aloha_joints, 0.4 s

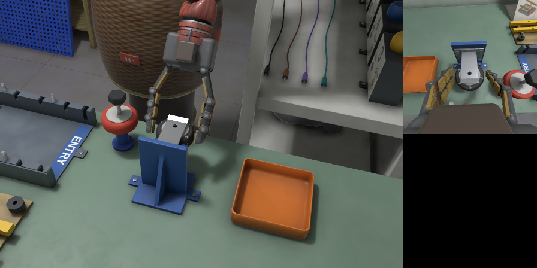R joints -40 -22 85 87 -106 23 135, 505 265 96, 67 7 -74, 9 -100 0, 86. Torso joints 258. Camera 1018 484 646, -67 -22 -71, -34 94 4
[-0.705, -0.378, 1.479, 1.520, -1.849, 0.407, 2.356, 0.65, 0.258]

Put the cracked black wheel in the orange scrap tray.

[-0.704, -0.373, 1.476, 1.518, -1.846, 0.406, 2.352, 0.45, 0.258]
